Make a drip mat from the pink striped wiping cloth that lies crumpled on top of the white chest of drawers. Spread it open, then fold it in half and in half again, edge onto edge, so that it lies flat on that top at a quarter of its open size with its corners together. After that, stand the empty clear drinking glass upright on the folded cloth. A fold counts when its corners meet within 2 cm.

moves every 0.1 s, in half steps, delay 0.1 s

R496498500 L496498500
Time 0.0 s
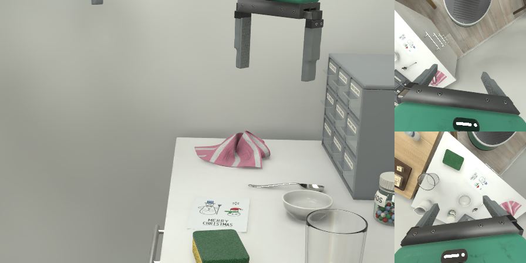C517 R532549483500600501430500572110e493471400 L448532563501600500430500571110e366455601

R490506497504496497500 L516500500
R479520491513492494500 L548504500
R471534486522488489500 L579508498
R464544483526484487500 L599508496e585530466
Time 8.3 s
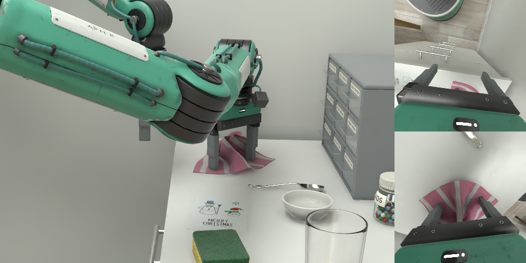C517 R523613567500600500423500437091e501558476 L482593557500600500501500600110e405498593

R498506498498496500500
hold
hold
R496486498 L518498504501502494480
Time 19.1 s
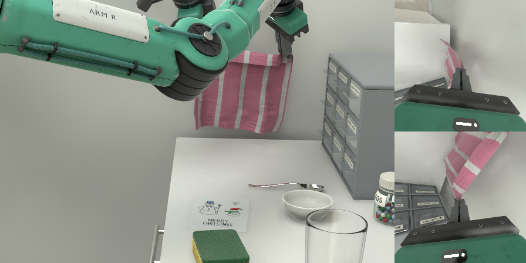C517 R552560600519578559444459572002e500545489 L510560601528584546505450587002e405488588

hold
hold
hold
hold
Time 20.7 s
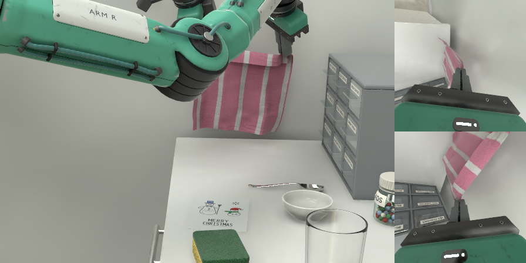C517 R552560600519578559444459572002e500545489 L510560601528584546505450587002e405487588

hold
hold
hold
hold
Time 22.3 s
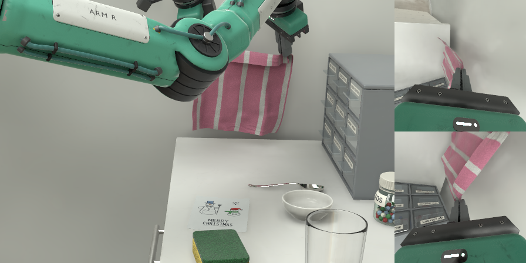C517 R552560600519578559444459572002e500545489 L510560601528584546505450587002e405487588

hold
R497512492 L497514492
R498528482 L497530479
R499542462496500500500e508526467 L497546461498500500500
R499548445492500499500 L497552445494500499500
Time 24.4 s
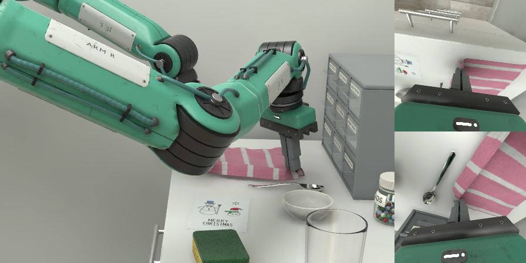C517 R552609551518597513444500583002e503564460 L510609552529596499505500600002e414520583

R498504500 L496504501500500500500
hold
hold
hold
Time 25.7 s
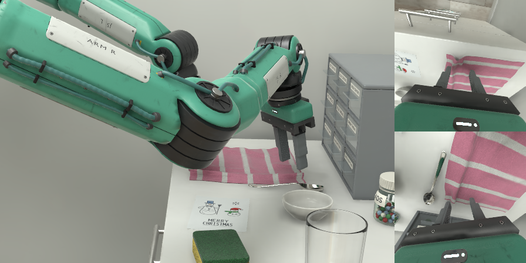C517 R553606552520597509458500591047e503562462 L510606553528596499505500600046e413518585

R498488500500536498500 L498488502
R498488498500538500500 L496488501
R498490498500536500500 L496490501
R496492500500526500500 L498492502
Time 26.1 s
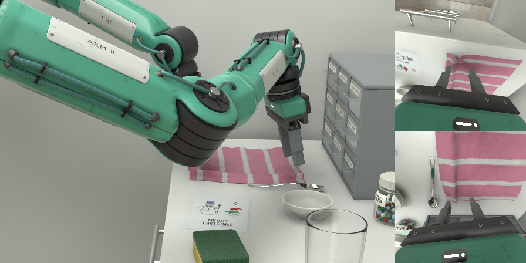C517 R553604552522597504485500599047e502562466 L510604553528596499505500600046e413517585

R496494500500516500500
R498496500500510498500 L498496500
R498496500
hold
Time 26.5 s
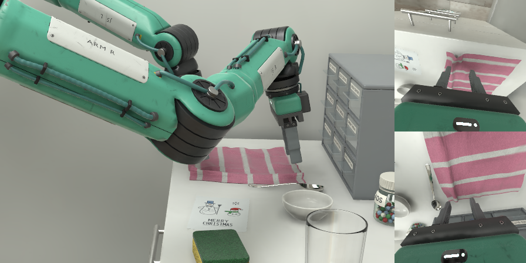C517 R553603552523597500500500600047e501562468 L510603553528596499505500600046e413517585

hold
R498514498 L496514498499498506506
R498530498 L494530497500498512500
R496540498 L495540495501498510500
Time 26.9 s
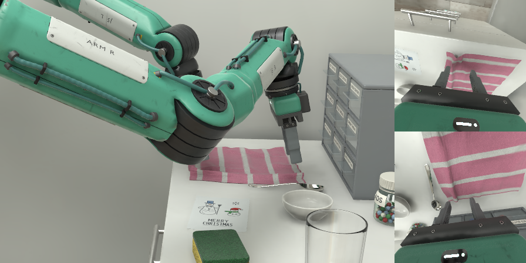C517 R553604552523597500500500600047e501563467 L510604553527596499504500600052e413518584

R496536500 L496538500
R496526500 L496526500
R496516500 L496516500
L496510500
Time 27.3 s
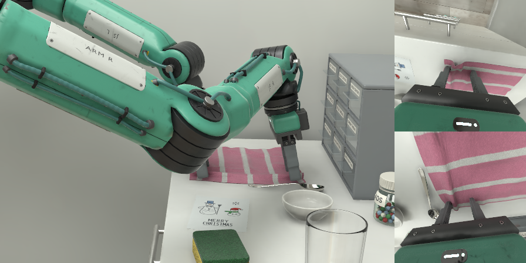C517 R553612551523597500500500600047e500566467 L510612553522597499503500600052e415524581

R498510500
R500510500498500502497
R498510500498498502490
R498510498
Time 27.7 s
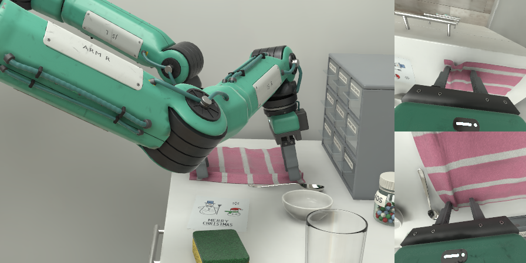C517 R553612552523597501500499600044e500566468 L510612553523597499503500600052e415524581

R499510496498500500509
hold
R498510498
hold
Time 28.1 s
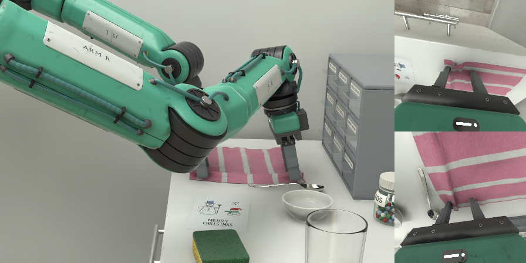C517 R553612552523597501500499600045e500566468 L510612553523597499503500600052e415524581

R498510500498500502517 L498510500500500500527
R498510502 L498510504
R498510504 L497510506
R499510506 L497510508
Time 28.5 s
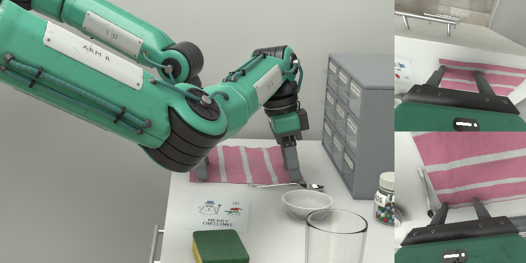C517 R553612552522597501500499600062e500566468 L510612553523597499503500600078e415524581

R499510506 L497510510
hold
L497510506
hold
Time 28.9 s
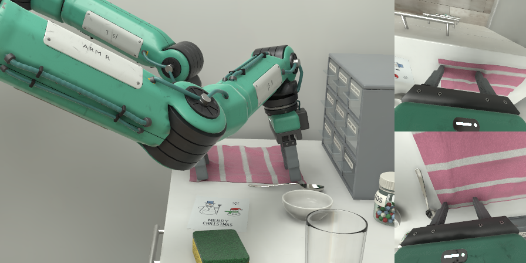C517 R553612553522597501500499600062e499565469 L510612554523597499503500600078e415524581

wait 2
R494492499 L494494503
R492472503 L491476507502500502500
R496448518499502496500e509472521 L488450517501500506500
R502434534 L484436528499498508500
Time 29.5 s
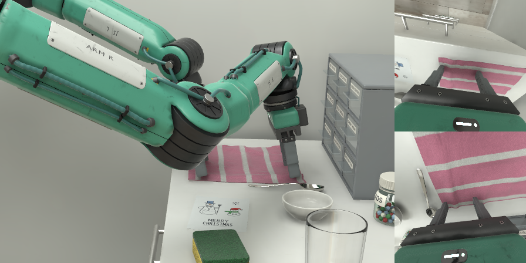C517 R552609554522598500500500600062e500565469 L509609555521598500503500600079e414523582

R513444554499500496500 L488446551499496508500
R522464567499500496500 L492466563501496508500
R521480557 L495482558501498506500
R514488536500500496500 L497488538500500504500
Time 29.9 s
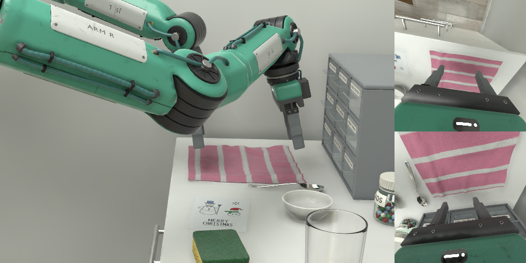C517 R556599566525597499500501600062e499556482 L507599566515599500501500600079e412517586

R506492515 L498492516500500502500
L496496503
hold
hold
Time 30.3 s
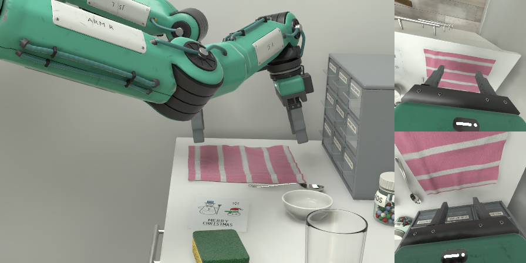C517 R558599569526597500500500600062e498552487 L507598570514599500501500600079e411517587

hold
hold
R490516503501498506474 L495516495500496504460
R483534504501496510500 L491536493501494508460
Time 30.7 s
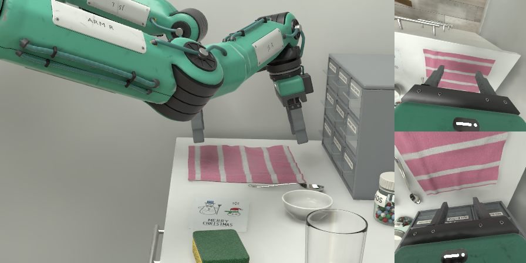C517 R557599569526597500500500600062e498552487 L507599570514599500501500600077e411517587

R486548502499496508500 L493552493501496506470
R492550501 L496552498
R494540501 L496540500
R496524500 L496524500
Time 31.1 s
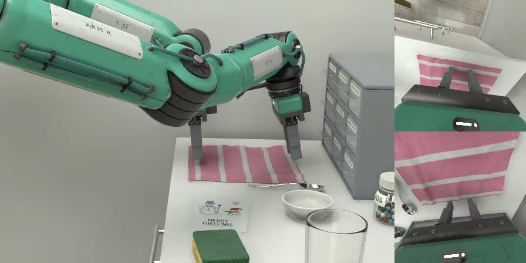C517 R555610570521598500498500600036e496555490 L507610569510600500498500600036e413524584

R496514498 L496516500
R496510498 L496512500
R498506500
hold
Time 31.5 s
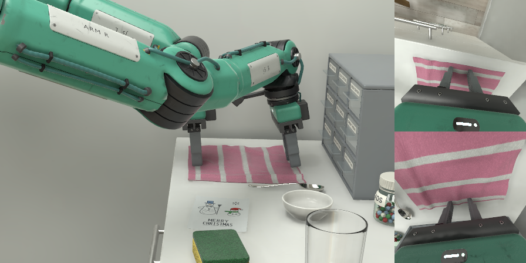C517 R555612570521598500498500600037e495556490 L506612569510599501498500600036e414527583

hold
R496506498500500500490 L494508499500500500490
R494506499500500500490 L494508499500500500490
R496506498498500500490 L496508500500500500490
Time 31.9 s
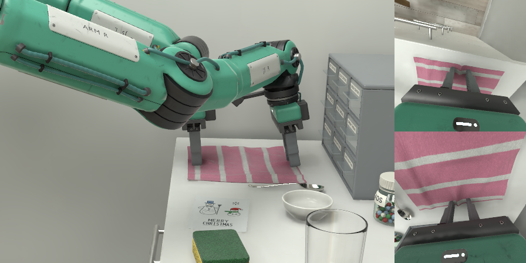C517 R555612570521598501498499600027e495557490 L506612569510599500498500600026e414527583

R500506498498500500490 L498508500500500500490
R500506498498500500490 L498508500500500500491
R500506498498500500492 L498508500500500500492
R498506498498500500495 L498508500500500500495
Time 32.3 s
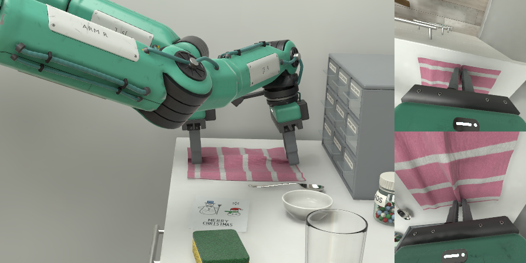C517 R555612570521598501498500600009e494557490 L506612569510599501498500600008e414527583

hold
hold
hold
R500486502502502500500 L497488508
R501462510504502500500 L498466516502502500500
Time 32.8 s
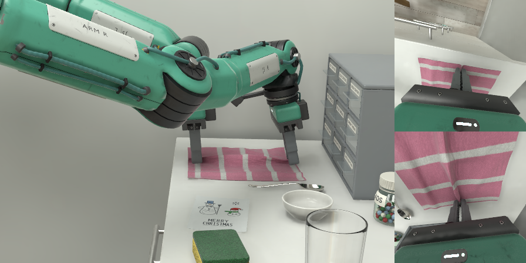C517 R555612570521598501498500600007e494556491 L506612569510599501498500600002e414527582

R500428520506502499500 L499432524506502499500e501454508
R497406526508502499500 L498408530508502499500
R500402536512502498500 L499404542512504500500
R501416553516502498500 L501416557516504500500
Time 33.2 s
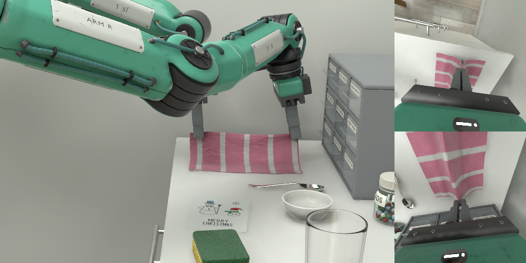C517 R556597575522597505500494600007e496552491 L507597575510599505500495600002e413517585

R505436573523502497500 L505436575524502499500
R506456581529502498500 L505456585530500500500
R503472569527500497500 L503472571526500499500
R500484544519500496500 L500484546518500500500
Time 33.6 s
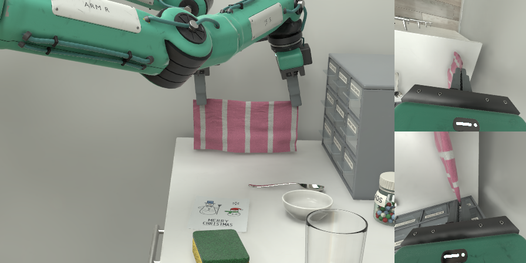C517 R558585591523595522501477597007e494543500 L508585591511597523501477597002e412509586

R500490520 L499492524
R497496506
hold
hold
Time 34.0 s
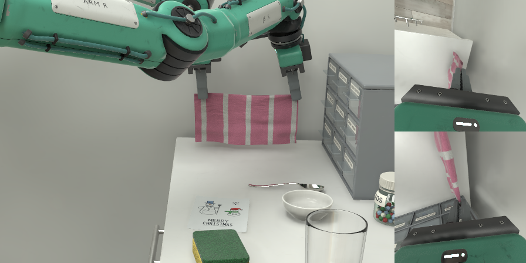C517 R558584595524593527501472596007e492541503 L509584595510595528501472596002e412508585

hold
hold
R495498495
hold
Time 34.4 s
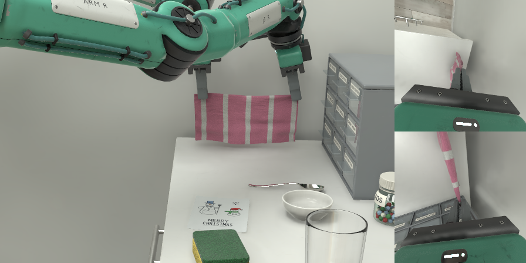C517 R558584595524593527501472596007e492541503 L509584595510595528501471596002e412508585

hold
hold
hold
hold
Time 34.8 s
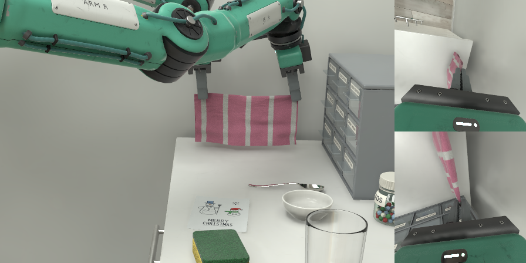C517 R558584595524593527501472596007e492541503 L509584595510595528501472596002e412508585

hold
hold
hold
hold
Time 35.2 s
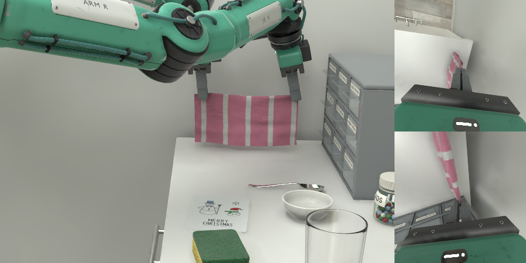C517 R558584595524593527501472596007e492541503 L509584595510595528501472596002e412508585

hold
hold
hold
hold
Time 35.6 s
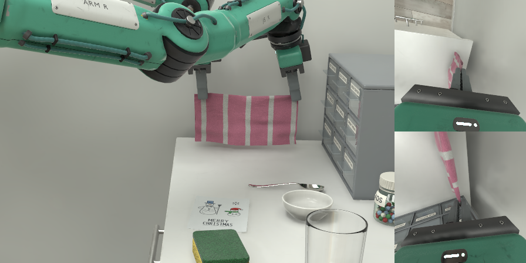C517 R558584595524593527501472596007e492541503 L509584595510595528501472596002e412508585

R495510493502500500500 L495510493502500498500
R494522485e506516483 L494522485
R494530465504500500500 L496528467504500500500
R497528447508498503500 L496526449508500501500
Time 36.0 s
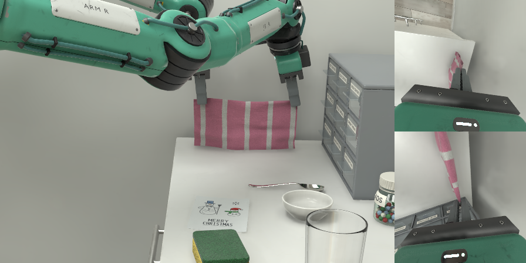C517 R558587593524593528501471596007e493544500 L509587593511595529500471596002e413509585

R496528437510498503500 L496524437510500501500e515522474
R496524439510500501500 L496522439508500499500e515526478
R495528445508500501500 L495528443508500499500
R494532449508498503500 L497532447510500499500e516532468
